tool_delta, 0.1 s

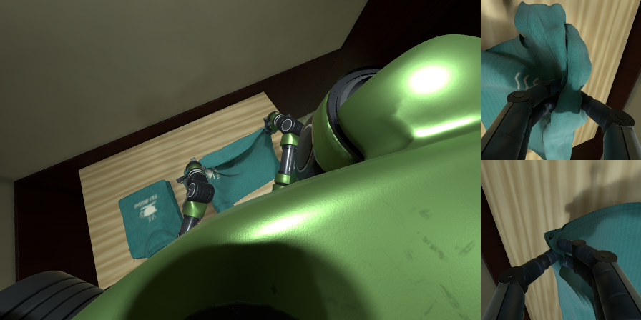R 147 751 480, -15 95 28, 45 31 -84, 0, tips 0 -8 144, 12 4 145, -12 5 145. L -201 741 242, -15 91 38, -40 -40 82, 5, tips 0 19 144, 12 -3 147, -12 -3 146. Base. Camera 975, 0 93 36, 100 0 0

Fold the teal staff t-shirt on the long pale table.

R499468518502500501500t500526484i500480488m500479488 L509537521498502499495t500472486i500522487m500521488 B500500500
